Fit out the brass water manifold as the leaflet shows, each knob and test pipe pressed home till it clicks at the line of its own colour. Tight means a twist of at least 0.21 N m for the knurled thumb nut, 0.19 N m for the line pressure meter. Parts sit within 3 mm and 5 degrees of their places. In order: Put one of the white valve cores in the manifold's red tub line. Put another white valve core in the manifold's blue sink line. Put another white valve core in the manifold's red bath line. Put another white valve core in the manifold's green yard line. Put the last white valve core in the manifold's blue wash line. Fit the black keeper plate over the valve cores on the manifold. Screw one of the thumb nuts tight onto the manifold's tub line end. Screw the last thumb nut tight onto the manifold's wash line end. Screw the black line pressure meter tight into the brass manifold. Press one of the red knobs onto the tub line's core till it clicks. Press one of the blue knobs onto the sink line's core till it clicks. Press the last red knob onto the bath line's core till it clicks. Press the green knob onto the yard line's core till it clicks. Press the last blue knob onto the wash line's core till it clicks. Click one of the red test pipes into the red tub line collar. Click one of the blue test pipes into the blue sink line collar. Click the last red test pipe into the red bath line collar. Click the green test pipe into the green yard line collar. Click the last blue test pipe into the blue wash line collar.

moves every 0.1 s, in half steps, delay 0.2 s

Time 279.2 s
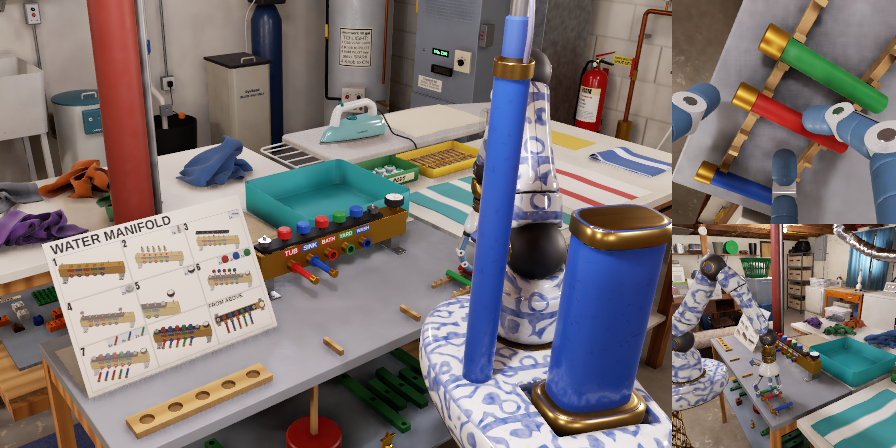C525 R590703634500600500439500579050t500446646i520512647m481512647e590575587

R500514500
hold
hold
hold
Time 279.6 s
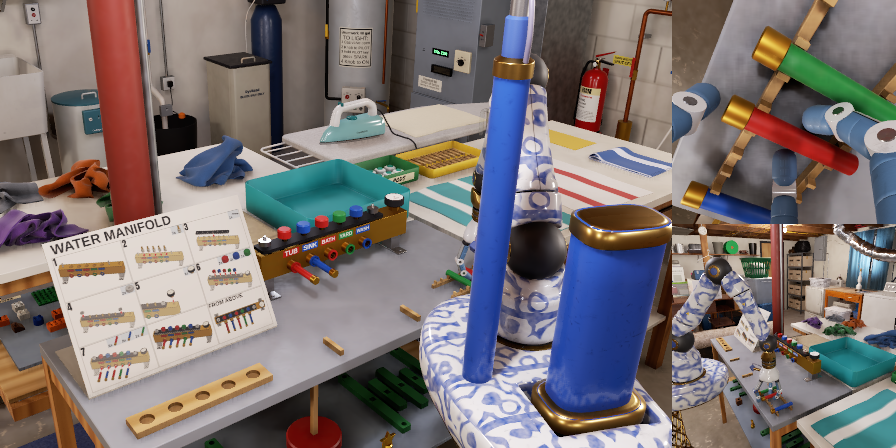C525 R590710634500600500439500579050t500446646i520512647m481512647e590578591

Ri488493499m512493499
hold
Ri487492497m513492497
Ri485492495m515492495
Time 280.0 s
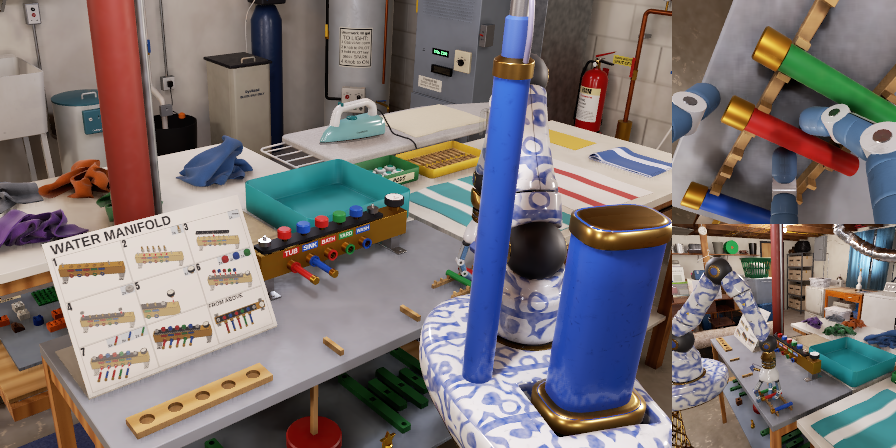C525 R590710634500600501439500579043t500446646i515509647m485509647e590578591

Ri483493493m517493493
Ri483496493m516496494
Rm516498494
Rt500501501i484498494
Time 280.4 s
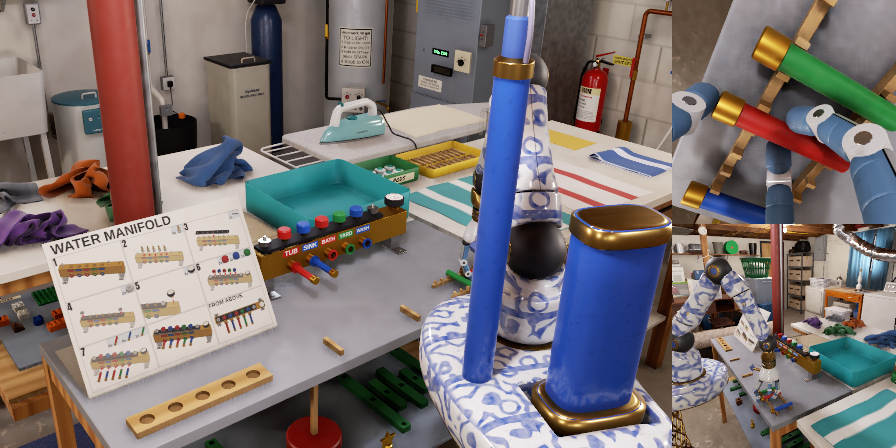C525 R590709634500600501439499579038t500445646i513503648m487503648e590578591

Rt500502501
hold
hold
R500484500
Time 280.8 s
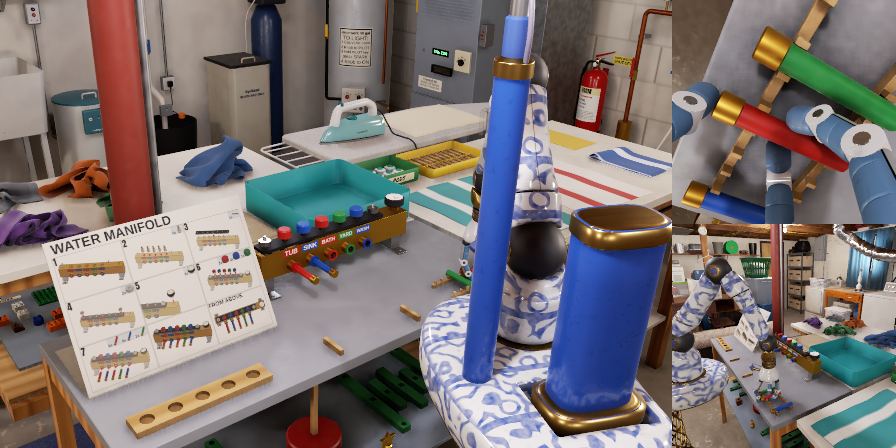C525 R590709634500600501439499579038t500445647i513503649m487503648e590578590

R496466500
R472460496
R442462491
R413460487
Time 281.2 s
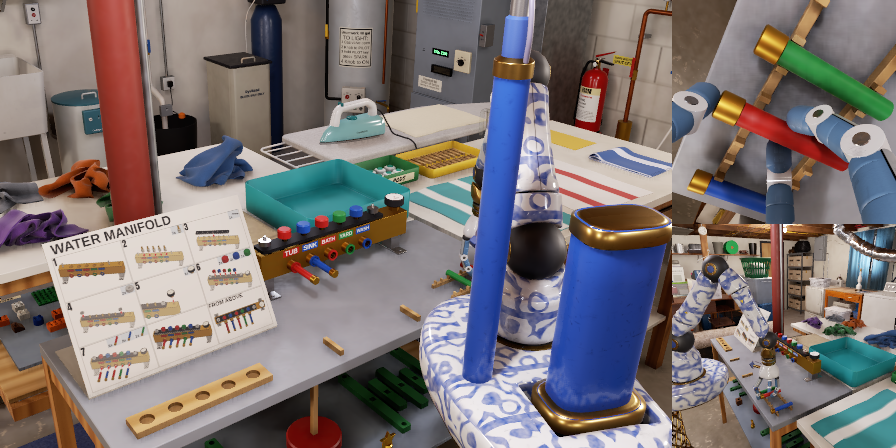C525 R590705634500600501439499580038t500446647i513503649m487503649e590576588

R395460485
R382468484
R374480481
R369492478
